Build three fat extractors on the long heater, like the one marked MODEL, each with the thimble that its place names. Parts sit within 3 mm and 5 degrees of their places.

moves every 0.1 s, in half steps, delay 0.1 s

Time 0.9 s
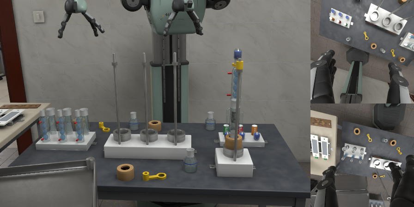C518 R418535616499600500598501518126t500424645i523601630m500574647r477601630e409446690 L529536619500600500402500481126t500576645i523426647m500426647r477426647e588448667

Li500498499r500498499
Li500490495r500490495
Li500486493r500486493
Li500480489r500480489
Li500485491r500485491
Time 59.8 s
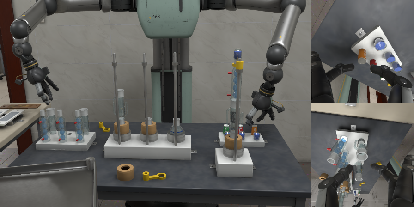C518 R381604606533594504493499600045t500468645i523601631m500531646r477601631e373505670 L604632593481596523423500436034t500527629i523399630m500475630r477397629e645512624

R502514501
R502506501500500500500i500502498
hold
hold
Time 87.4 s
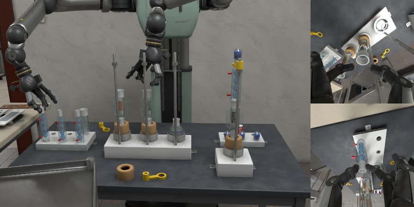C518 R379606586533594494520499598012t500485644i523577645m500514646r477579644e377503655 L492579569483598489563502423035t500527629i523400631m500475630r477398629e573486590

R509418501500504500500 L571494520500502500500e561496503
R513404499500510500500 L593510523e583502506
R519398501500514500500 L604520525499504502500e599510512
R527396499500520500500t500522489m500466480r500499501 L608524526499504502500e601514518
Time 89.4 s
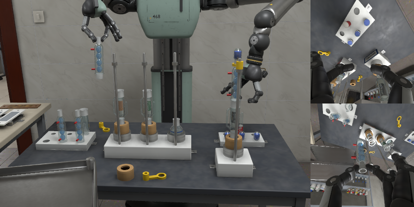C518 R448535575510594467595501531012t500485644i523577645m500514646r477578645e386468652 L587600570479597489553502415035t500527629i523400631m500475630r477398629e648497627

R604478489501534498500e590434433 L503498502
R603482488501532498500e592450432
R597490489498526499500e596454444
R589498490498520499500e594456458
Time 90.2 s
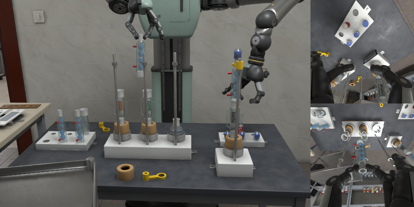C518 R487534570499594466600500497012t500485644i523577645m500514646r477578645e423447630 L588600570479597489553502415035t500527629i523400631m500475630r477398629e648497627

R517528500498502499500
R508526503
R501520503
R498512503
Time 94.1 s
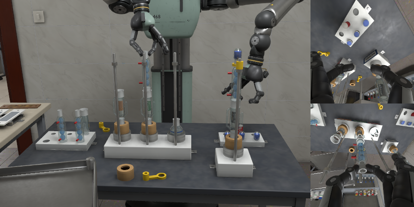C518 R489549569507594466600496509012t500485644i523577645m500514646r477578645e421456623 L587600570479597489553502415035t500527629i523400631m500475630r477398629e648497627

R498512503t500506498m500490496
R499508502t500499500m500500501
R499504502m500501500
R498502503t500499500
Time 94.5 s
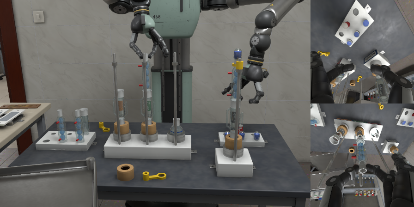C518 R489551569507594466600496509014t500484644i523577645m500516647r477578645e422457622 L587600570479597489553502415035t500527629i523400631m500475630r477398629e648498627

Rm500500499
R498498503t500497499m500502499
R498490503t500492500i500508496m500507500r500508496
R498478503t500491500i500514492m500507500r500514492
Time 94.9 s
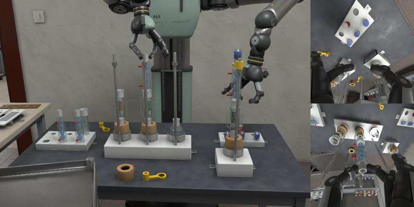C518 R489552569507594466600496509019t500481644i523578645m500518646r477578645e422457622 L587600570479597489553502415035t500527629i523400631m500475630r477398629e648498627

R495458504t500494500i500514492r500518488
R488440504500502500500t500498500i500513492m500501500r500513491
R466432504503506499500t500498500i500509494m500502500r500511492 L498496503
R444434500504512501500t500498501i500508494e474476538
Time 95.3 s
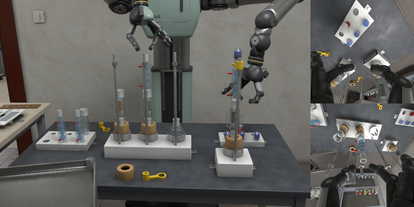C518 R488542569506594466600496508031t500475644i523594636m500524646r477596634e420454626 L587600570479597489553502415035t500527629i523400631m500475630r477398629e648498627

R424442501506520502500i500507495r500505496e473478540
R412450501509528501500e474486535
R411462500512534501500e477490530
R411474500512534501500e489482531
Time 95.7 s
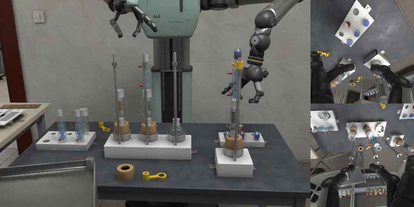C518 R471530569501596470600496491035t500473645i523602630m500525647r477602630e413449634 L587600570479597489553502415035t500527629i523400631m500475630r477398629e648497627

R412488501510534500500e488488525
R412504501511536498500e480504515
R412522501511536498500
R416534499509534497500
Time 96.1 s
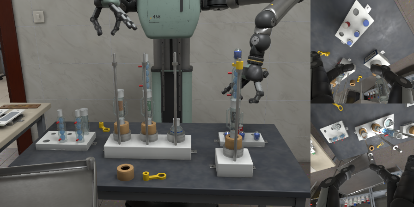C518 R452529569496598479594497465035t500473645i523602629m500525647r477602629e409448640 L587600570479597489553502415035t500527629i523400631m500475630r477398629e648497627

R421544499509534497500
R425550500509534497500
R430554500508534496500e478532493
R431558501509534494500e478534493
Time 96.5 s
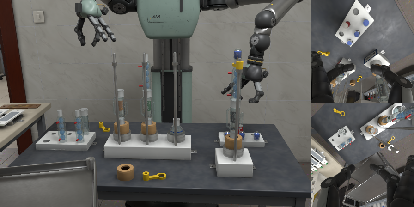C518 R435539568494599488581498442035t500473645i523602629m500525647r477602629e403455640 L587600570479597489553502415035t500527629i523400631m500475630r477398629e648497627

R434560501507534493500e480538491
R437564500507534493500
R437564500507534493500
R440566500505534493500
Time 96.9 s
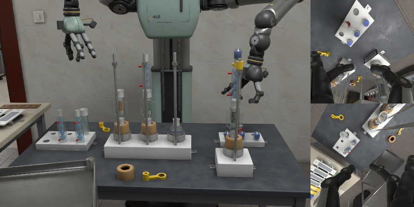C518 R421553568498600496563498423035t500473645i523602629m500525647r477602629e397463639 L587600570479597489553502415035t500527629i523400631m500475630r477398629e648498627

R441570501505532493500
R440572503505530493500
R447564503502522494500
R453560502501516496500
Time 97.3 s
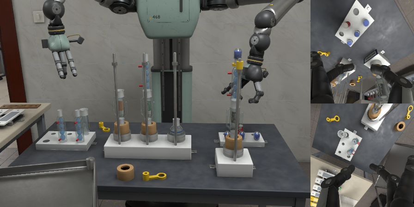C518 R408569568502600500544499410035t500473645i523602629m500525647r477602629e393473638 L587600570479597489553502415035t500527629i523400631m500475630r477398629e648498627

R464546500501508498500e491538492
R472536502500504500500e492534494
R482524502500502500500e495530494
R489514502
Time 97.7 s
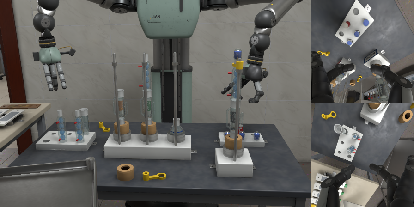C518 R400579568504600501538499408035t500473645i523602629m500525647r477602629e390481638 L587600570479597489553502415035t500527629i523400631m500475630r477398629e648497627

R496504502
hold
R501498503
hold
hold
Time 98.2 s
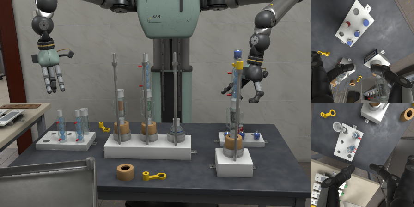C518 R399580568504600501538499408035t500473645i523602629m500525647r477602629e389483637 L587600570479597489553502415035t500527629i523400631m500475630r477398629e648497627

hold
R502498501
R503498502
R503498502
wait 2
B503498504
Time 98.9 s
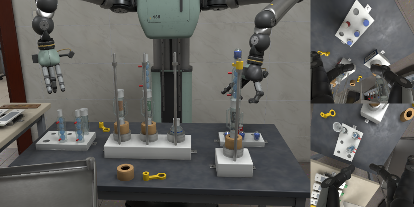C518 R400580568504600501538499408035t500473645i523602629m500525647r477602629e389483637 L587600570479597489553502415035t500527629i523400631m500475630r477398629e648497627

B510492517
B519485535
L498502496500502500500 B528479551
B534476560
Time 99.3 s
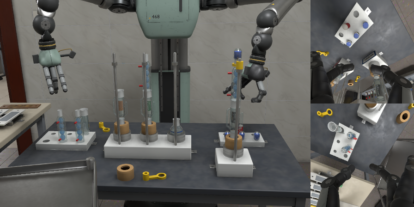C518 R404579559503600500543499410035t500473645i523602629m500525647r477602629e389483627 L590600571480597487558501418035t500527629i523400631m500475630r477398629e648497630

B536475562
B535475560
B528479550
B519486535
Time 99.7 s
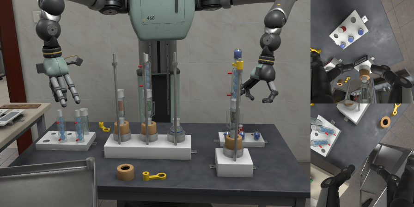C518 R418581524503600502559499419035t500473645i523602629m500525647r477602629e393483590 L600600570482597484571502430035t500527629i523400631m500475630r477398629e646498640

B509494517
L502496508
hold
hold
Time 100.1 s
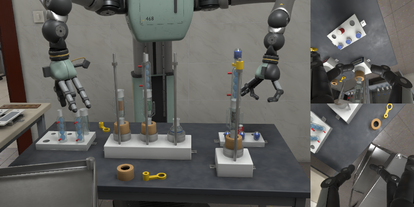C518 R426580514503600502564499423035t500473645i523602629m500525647r477602629e395483578 L604600571483597483575501434035t500527629i523400631m500475630r477398629e646498645

hold
hold
hold
hold
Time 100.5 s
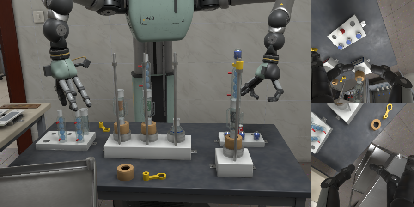C518 R426580514503600502564499423035t500473645i523602629m500525647r477602629e396483577 L604600571483597483575502434035t500527629i523400631m500475630r477398629e646497644

hold
hold
R509506504
R521518502500496500500
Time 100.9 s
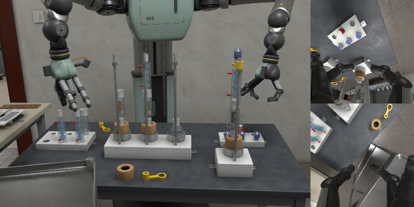C518 R426580514503600502564499423035t500473645i523602629m500525647r477602629e395483578 L604600571483597483575501434035t500527629i523400631m500475630r477398629e646498644

R537532503499486502500
R549540507497478505500
R550540508494470505500e522526479
R543536508495466504500
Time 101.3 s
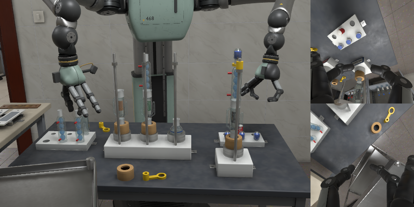C518 R433586515501600501571500429035t500473645i523602629m500525647r477602629e399485574 L604600571483597483575502434035t500527629i523400631m500475630r477398629e646498644

R534532506495464504500
R533528505492464504500
R534526504493464503500
R533528505493462503500e512524489
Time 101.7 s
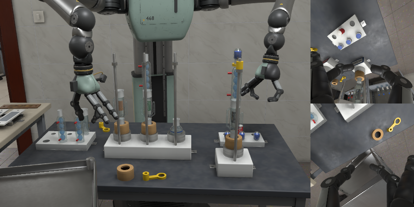C518 R442594515498600497587500450035t500473645i523602629m500525647r477602629e403489571 L604600571483597483575501434035t500527629i523400631m500475630r477398629e646497644

R533528505492464502500
R533528505492464502500
R534526504492464502500
R534528504492464502500
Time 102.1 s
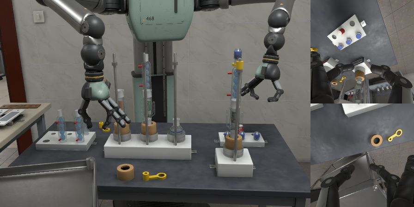C518 R449600516498600491597500476035t500473645i523602629m500525647r477602629e405493569 L604600571483597483575502434035t500527629i523400631m500475630r477398629e646498644

R534528504493464500500
R532526503493464500500e510524492
R532526503491464499500e506528495
R532528503491464499500
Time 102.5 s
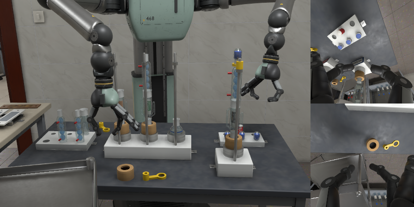C518 R457607516500599486600500504035t500473645i523602629m500525647r477602629e408496567 L604600571483597483575502434035t500527629i523400631m500475630r477398629e646498644

R532526503491464499500
R530526501492464497500
R533526501492462497500e506530495
R533526498492464497500e507532497 Le497500493
